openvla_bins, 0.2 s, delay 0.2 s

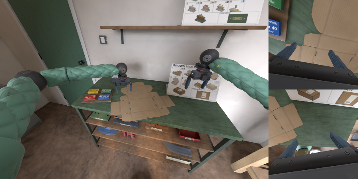R 428 -17 637, -2 82 57, 100 -2 6, 110. L -90 11 800, 3 81 58, 98 -12 12, 110. Base. Head 3 35. Camera 563, 0 -81 -58

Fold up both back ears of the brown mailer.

93 121 154 128 125 127 255 128 128 128 128 128 128 255 128 128 128 128 128
